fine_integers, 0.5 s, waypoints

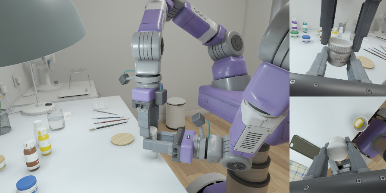R 464 59 889, 0 0 -100, -71 -71 0, 44. L 463 60 852, 80 -60 0, -60 -80 -1, 41. Camera 619 515 1130, -29 -91 -29, -95 31 -3
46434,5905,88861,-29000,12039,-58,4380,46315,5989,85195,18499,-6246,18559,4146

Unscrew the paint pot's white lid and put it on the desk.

46445,5917,89580,-31209,3384,-48,3400,46325,5969,85148,18502,-6267,18546,3176
